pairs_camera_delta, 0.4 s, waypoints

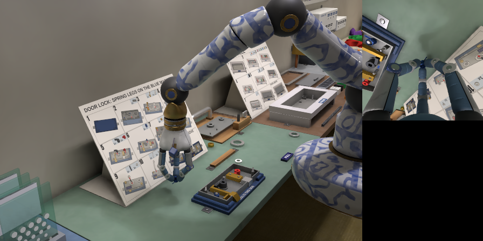R -15 156 1108, 1 93 36, -84 -19 50, 10, tips 0 -13 147, 11 6 147, -12 7 147. Base. Camera 1426, -2 -93 -36

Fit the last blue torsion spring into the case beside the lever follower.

position x=+106 y=-29 z=+18 rotation rx=+0.3 ry=+1.1 rz=-0.3 grip=-10 thumb thumb_x=+0 thumb_y=+5 thumb_z=-2 index index_x=-6 index_y=-4 index_z=-3 middle middle_x=+6 middle_y=-4 middle_z=-3 | base forward=+0 left=+0 turn_left=+0.0
